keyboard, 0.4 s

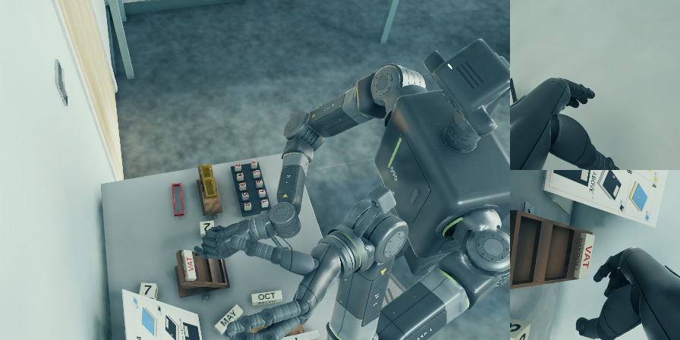R -88 1228 616, -76 49 42, -54 -14 -83, 37, tips 15 11 125, 15 82 125, 6 43 74, -10 41 66, -21 39 59. L -2 603 242, -99 -11 1, 1 8 100, 96, tips 15 12 123, 21 -106 124, 4 -106 125, -13 -107 122, -28 -104 102. Base. Camera 1354, 3 82 56, 100 -3 0

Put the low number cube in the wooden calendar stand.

R> a1 f8 w16 k3 e15 l5 x1 L> s1
